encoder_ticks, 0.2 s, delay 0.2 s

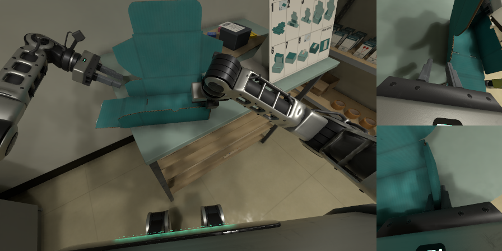R joints 46 28 -54 116 30 -101 59, 472 -104 27, 50 0 -87, 1 -100 0, 9. L joints 60 30 -35 47 -81 93 -84, 576 197 59, 0 -81 -59, -100 0 0, 34. Torso joints 344. Base. Head -6 54. Camera 113 -7 388, 58 -6 -81, -10 -99 0
2573,2365,1433,3364,2387,903,2724,9,2733,2385,1650,2583,1126,3104,1097,34,344,0,0,2048,1980,2663

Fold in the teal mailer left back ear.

2572,2366,1431,3365,2383,906,2726,0,2678,2371,1669,2647,1154,3056,1127,54,344,0,0,2048,1980,2662
